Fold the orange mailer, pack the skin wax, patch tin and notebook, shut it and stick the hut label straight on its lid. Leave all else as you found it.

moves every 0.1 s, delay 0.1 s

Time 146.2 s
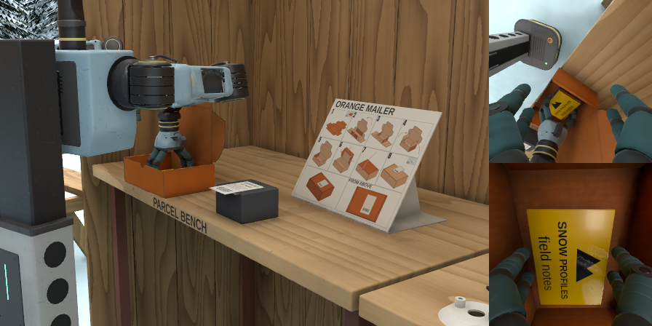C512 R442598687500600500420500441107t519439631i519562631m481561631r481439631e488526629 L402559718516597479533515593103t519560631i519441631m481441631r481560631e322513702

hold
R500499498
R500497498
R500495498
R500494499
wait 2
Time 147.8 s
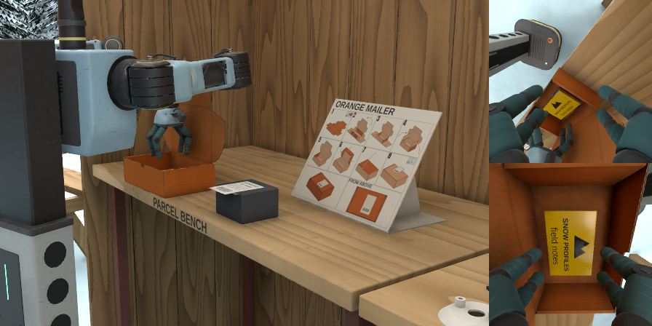C512 R442578686499600501419500441069t519458627i519544629m481542627r481457628e491517626 L402559718516597479533515593064t519541625i519460624m481458628r481542627e322513702

R536462440511508510500t500505497i500494498m500497499r500504499e555490427 Lt500496499i500507498m500509497r500492498
R539469433512509511500t500508497i500485494m500487495r500514494 Lt500498497i500503497m500503496r500496496
R539474433511510511500t500501499i500498498m500498499r500501499 Lt500495497i500506497m500505498r500494497
R533478441509508509500t500509494i500488493m500486492r500513492 Lt500487492i500517490m500517491r500483490
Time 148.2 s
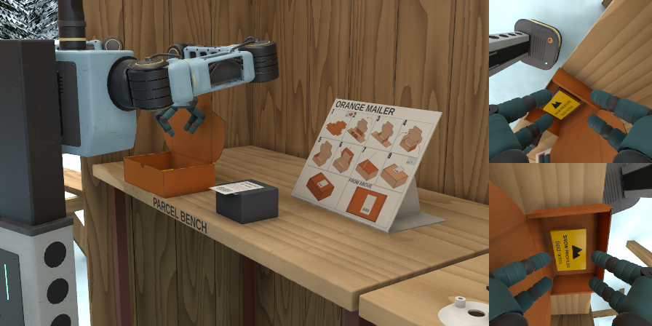C512 R453563670490599514415499447043t519471616i519530619m481530617r481470618e509512605 L402559718516597479533515593041t519530615i519472615m481470617r481529616e322513702

R526484452507507508500t500499497i500502495m500502497r500498496 Lt500499499i500501499m500501499r500499499
R516490469504504505500t500504497i500494496m500494496r500506496 Lt500504501i500495501m500497498r500504500
Rt500496500i500505498m500506500r500495499
Ri500504500
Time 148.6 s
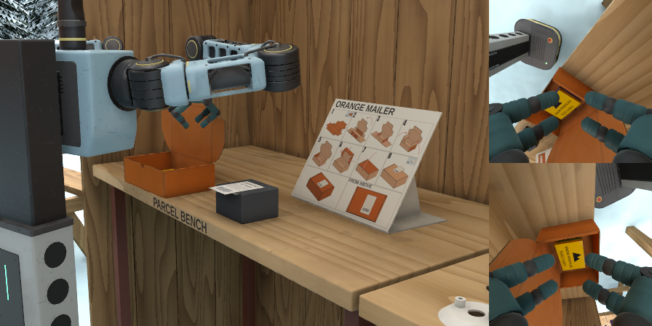C512 R462557654482595525411495455032t519475611i519524612m481523611r481476612e517514579 L402559717516597479533515593030t519525611i519478611m481476613r481523612e322513702

hold
hold
Li500499500
B498503498
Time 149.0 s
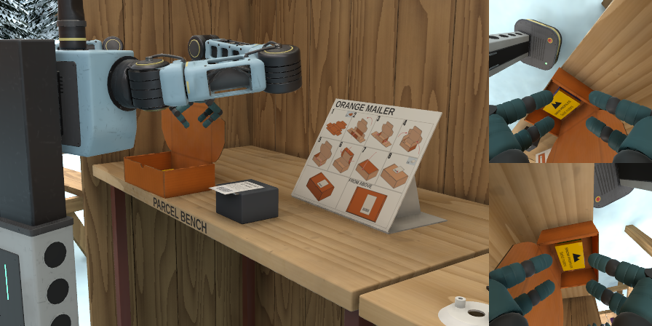C512 R463557653482595525411495455038t519473611i519527612m481527612r481473612e517515577 L402559718515597479533515593038t519527612i519473612m481473612r481527612e322513702

B492510494
B484522487
B477534481
B470543475
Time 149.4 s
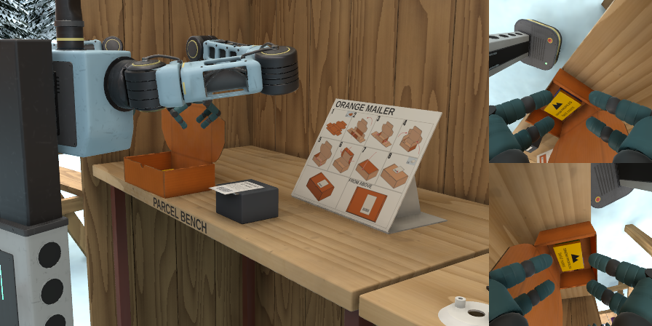C512 R460557651481595525410494456038t519473611i519528612m481527612r481473612e512515575 L401559717514597479534515593038t519527612i519473612m481473612r481527612e319513703

B466549471
B463553469
B463554469
B465550471
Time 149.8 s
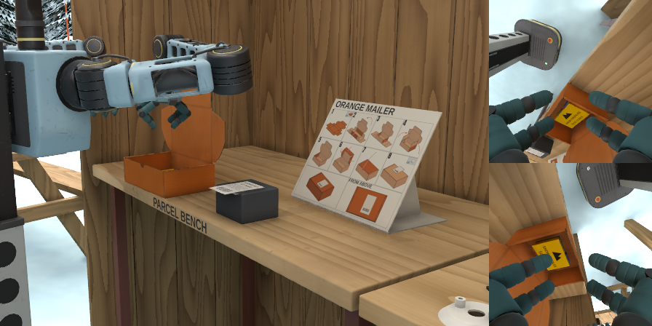C512 R439557647484595527407495464038t519473611i519528612m481527612r481473612e487515567 L386559717514597478541515590038t519527612i519473612m481473612r481527612e305513710

B470544474
B475536479
B482526485
B490513492
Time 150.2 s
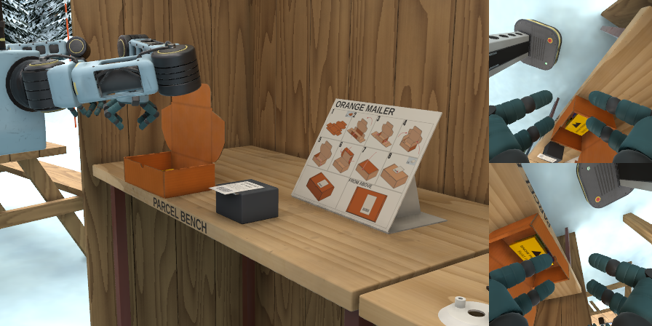C512 R420557644486595527405495471038t519473611i519528612m481527612r481473612e462515561 L372559719512596477548515586038t519527612i519473612m481473612r481527612e291513717

hold
hold
hold
hold
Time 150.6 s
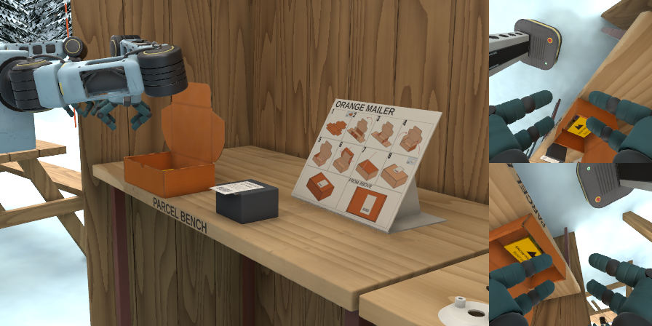C512 R418557643486595528404494472038t519473611i519528612m481527612r481473612e457515559 L371559718511597477549515586038t519527612i519473612m481473612r481527612e289513718

hold
L497499499
hold
hold
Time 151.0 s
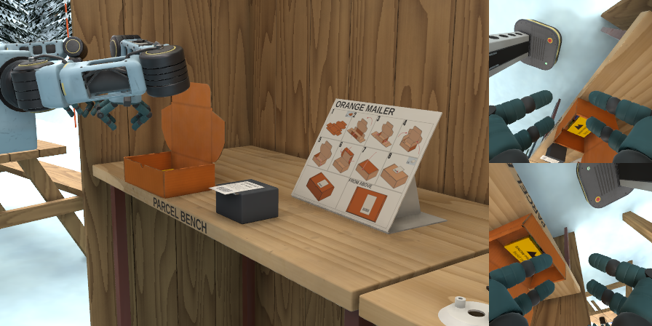C512 R417557644487595528404495472038t519473611i519528612m481527612r481473612e457515560 L370559719512597477549515586038t519527612i519473612m481473612r481527612e289513718

R515497500504499499500 L513496502500501495500
R531494503509498498500 L525492505500503489500
R553489506515496497500 L543486510500505481500
R570487508519495496500 L557483513500507475500
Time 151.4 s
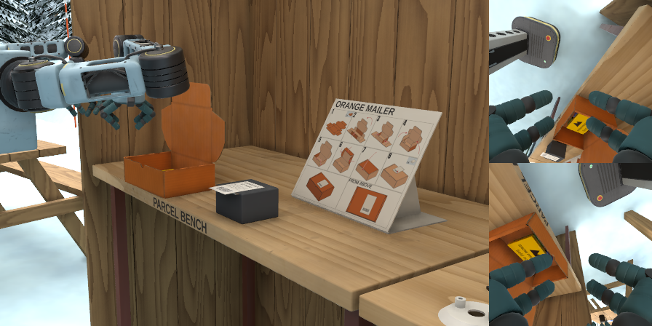C512 R421556644487594531404496471038t519473611i519528612m481527612r481473612e457515557 L373558719515596476551513585038t519527612i519473612m481473612r481527612e290513718

R582484509522494495500 L569480516500507470500
R588484510524493494500 L575479517500508467500e530501505
R590483511525493493500 L575479518500508467500
R589484512525494493500e496507490 L574480518500507468500
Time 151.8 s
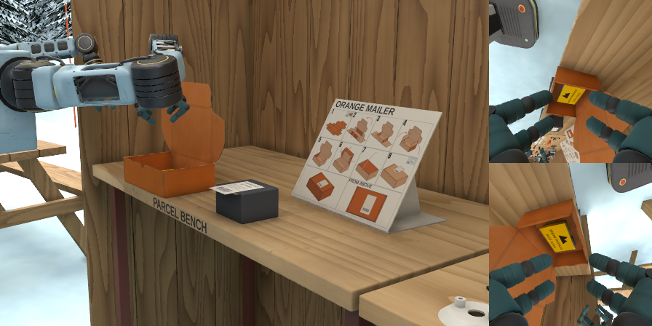C512 R446551648487585550407507465038t519473612i519528612m481527612r481473612e455520545 L394552724540588473559497581038t519527612i519473612m481473612r481527612e298513720

R583488518522496494500e502506505 L570487519500505473500
R574494524518497495500e508506522 L567494519500504479500
R558501531e510507534 L558501518500502487500
R542505533506499498500e510505538 L547505515
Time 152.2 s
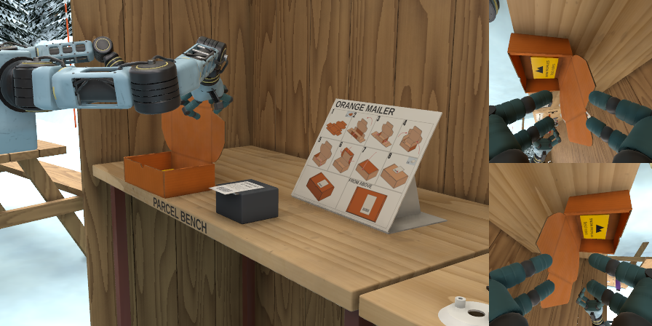C512 R473547654488571569410521462038t519473612i519528612m481527612r481473612e455522545 L419547731563572469562479576038t519527612i519473612m481473612r481527612e312515721

R524506525 L529505510
L513502504501499498500
R500500504501501499500
hold
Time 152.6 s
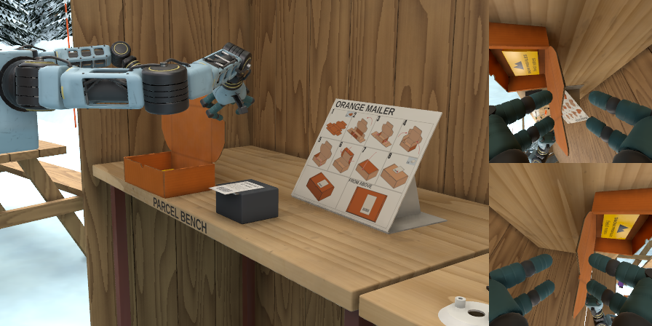C512 R485549663487568572411524462038t519473612i519528612m481527612r481473612e457523555 L431548735566568468561476575038t519527612i519473612m481473612r481527612e325517720

hold
hold
hold
L499500500
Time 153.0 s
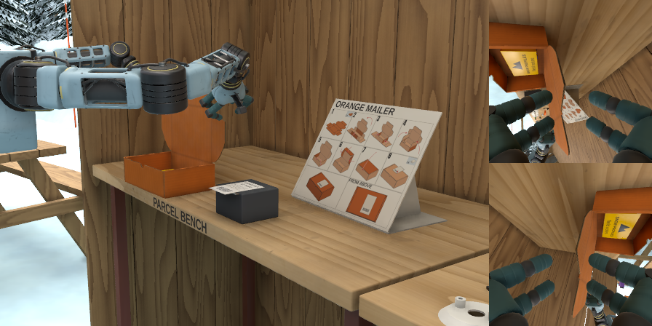C512 R485548663488567573411525463038t519473612i519528612m481527612r481473612e457523555 L431548735567568469561475575038t519527612i519473612m481473612r481527612e325517720

R499499501 L499500501
hold
hold
R499499500
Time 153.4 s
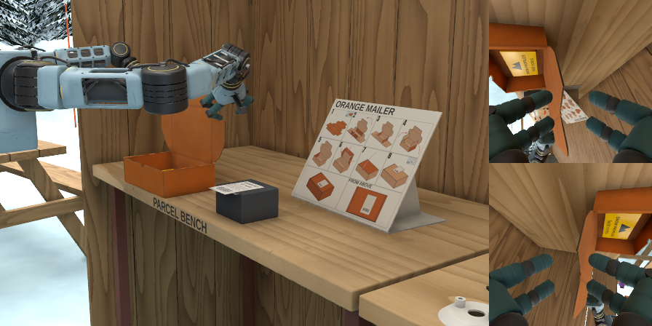C512 R485548664488567573411525463038t519473612i519528612m481527612r481473612e457523555 L431548735567568469561475575038t519527612i519473612m481473612r481527612e325517720

hold
hold
R494506504t500503498i500497498m500497498r500503498 L503506494t500497498i500503498m500502498r500498498
R491513510 L507513489
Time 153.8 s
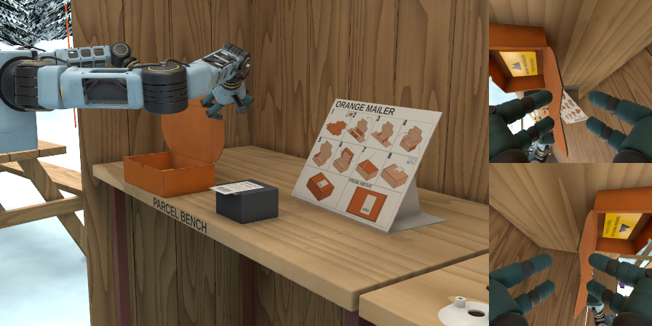C512 R485548664488567573411525463038t519473611i519528612m481527612r481473612e457523556 L431549735567568469561475575038t519527612i519473612m481473612r481527612e325517720

R488520516499501501500t500503498i500497498m500497498r500503498 L512520483499500501500t500497498i500503498m500503498r500498498
R487523518t500503499i500497498m500497499r500503499 L514523482t500497499i500503498m500503498r500498498
R486523519499501501500t500504499m500497499r500503499 L514523481499500501500t500497499i500503499m500503499r500497499
R487521516499501501500t500505499i500496499m500495499r500504499 L512521483t500494499i500504499m500504499r500497499
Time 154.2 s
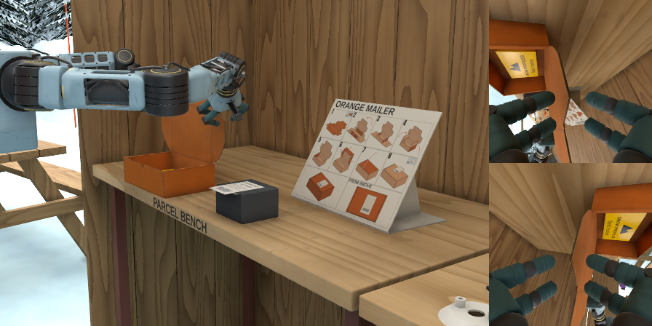C512 R481555669488568572410524463031t519477609i519524610m481524610r481476610e458525558 L436555731566568468561476576031t519523609i519476609m481476609r481525610e327519719

R490514511t500505500i500495500m500495500r500505500 L508514487t500495500i500505500m500505500r500495500
R494507505t500505500i500495500m500495500r500505500 Lt500495500i500505500m500505500r500495500
Rt500505500i500495500m500495500r500505500 Lt500495500i500505500m500505500r500495500
R498500500t500505500i500495500m500495500r500505500 L499500499t500495500i500505500m500505500r500495500
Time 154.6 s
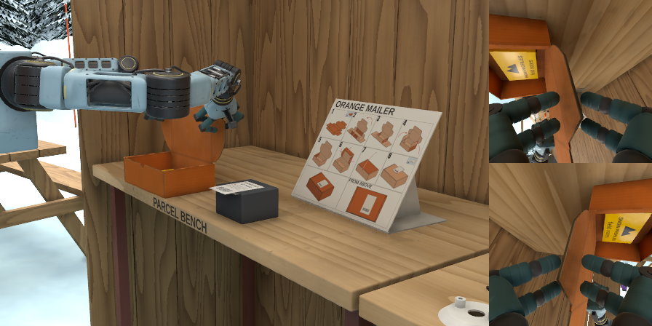C512 R479560673488568572410523464020t519483609i519519609m481518609r481481609e458527561 L439560727566568468561476576020t519517609i519481609m481481609r481520609e330522718

Rt500505500i500495500m500495500r500505500 Lt500495500i500505500m500505500r500495500
Rt500505500i500495500m500495500r500505500 Lt500495500i500505500m500505500r500495500
Rt500505500i500495500m500495500r500505500 Lt500495500i500505500m500505500r500495500
Rt500505500i500495500m500495500r500505500 Lt500495500i500505500m500505500r500495500
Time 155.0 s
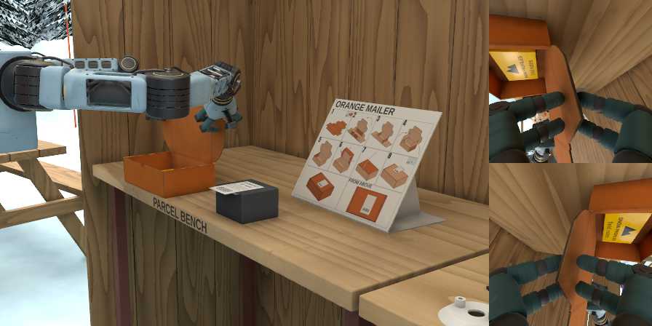C512 R479560673488568572410523464008t519489609i519513609m481513609r481487609e458527561 L439560727566568468561476576008t519511609i519487609m481486609r481514609e330522718

Rt500505500i500495500m500495500r500505500 Lt500495500i500505500m500505500r500495500
Rt500499500i500495500m500495500r500505500 Lt500495500i500500499m500505500r500495500
Ri500500499m500500499r500505500 Lt500501500i500499500m500500499r500495500
Rt500502498i500498498m500498498r500502498 Lt500499499i500501499m500501499r500499499
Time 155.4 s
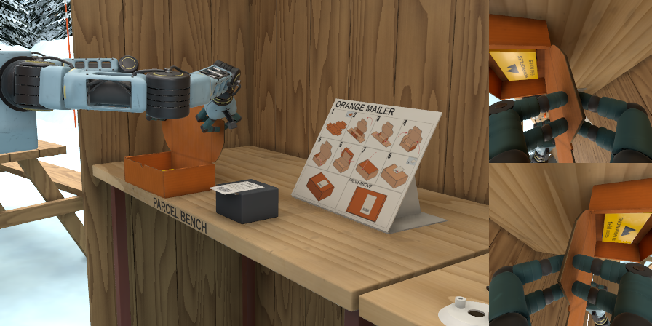C512 R479560673488568572410523464001t519491609i519509610m481508610r481491610e458527561 L439560727566568468561476576001t519506610i519489610m481490610r481508609e330522718

Rt500506497i500495496m500495496r500505495 Lt500497497i500506496m500505496r500497497
Rt500508495i500491493m500490493r500508492 Lt500494496i500510494m500509494r500494495
Rt500506496i500491493 Lt500494495i500511493m500511492r500492493
Rr500508494
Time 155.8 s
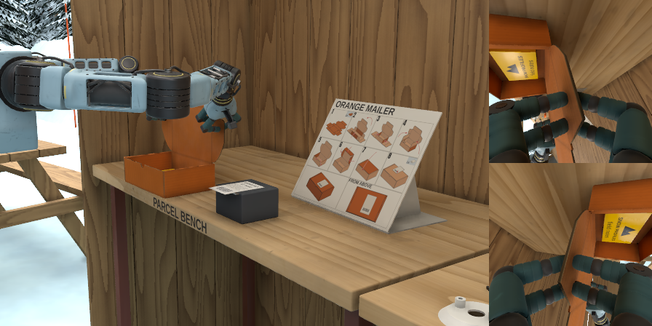C512 R478560673488568572410523463000t519494608i519509608m481508609r481493608e458527561 L439560727566568468561476576000t519506609i519491609m481491609r481507609e330522718

R499498498 L497498499i500509494m500509494r500493494
hold
Lm500508494
hold
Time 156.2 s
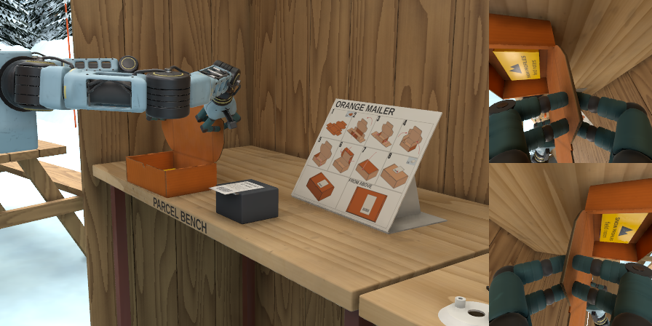C512 R478560673488568572410523463000t519494608i519508608m481508609r481493608e458527561 L439560727566568468561476576000t519506608i519491608m481492609r481507608e330522718

hold
R494499495500508504500 L493499496496492502500
R487500491499516509500 L488499491492484505500e483491505
R481500489499524515500 L484500485486475506500e473486506
R478500490500529520500e497494480 L483499482481470506500
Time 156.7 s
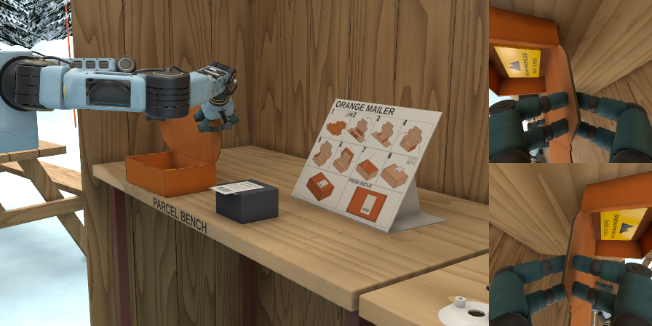C512 R477560672492568572405517473000t519494608i519508608m481508609r481493608e458526559 L437560725567569471554482582000t519506608i519492608m481492609r481507608e327521719

R478500493503533521500e497495482 L485501481479467503500
R480501497506535519500i500493495m500491492r500506495 L490501482480465500500
R483502500507536514500 L494502484484464497500
R484502502508535510500 L496502485488464495500e492472496
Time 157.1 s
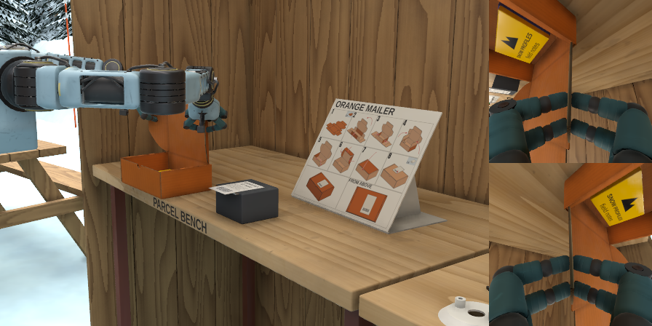C512 R470560669505566575400497509000t519494606i519508607m481508609r481494608e457524552 L433560720573566484520503598000t519506607i519492608m481492609r481506607e318515721

R487502504509535507500 L498503486490466494500t500495499i500507495m500509492r500495496e496482497
R489502505511535506500t500504499m500490491r500505497 L500503486491467493500e499504501
R489503505513534503500 L500504486493468489500
R487506503516531498500 L498507486497469484500
